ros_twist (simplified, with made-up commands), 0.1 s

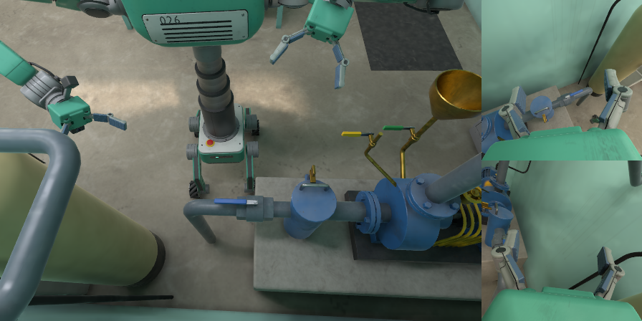R 480 -203 1054, 65 76 -8, 72 -58 38, 116. L 431 252 1174, 77 -40 -50, -35 -92 20, 116. Base. Camera 807 136 1553, -46 -3 -89, 2 100 -4

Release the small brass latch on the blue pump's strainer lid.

right_twist: {linear: {x: 0.000, y: 0.000, z: 0.000}, angular: {x: 0.00, y: 0.00, z: 0.00}}
right_gripper: {position: 0.116}
left_twist: {linear: {x: 0.000, y: 0.000, z: 0.000}, angular: {x: 0.00, y: 0.00, z: 0.00}}
left_gripper: {position: 0.116}
cmd_vel: {linear: {x: 0.000, y: -0.011}, angular: {z: 0.00}}
